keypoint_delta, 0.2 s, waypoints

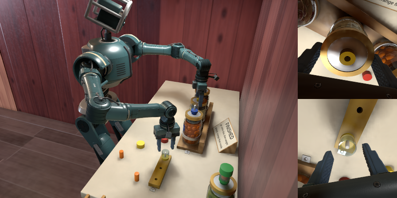R 91 703 846, 1 100 0, -97 1 -24, 54. L 292 602 1135, 1 100 0, -5 0 -100, 89. Base. Camera 791, 1 47 88, 100 -2 0

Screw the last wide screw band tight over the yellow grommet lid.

R500500500 L500503500455500522545500478
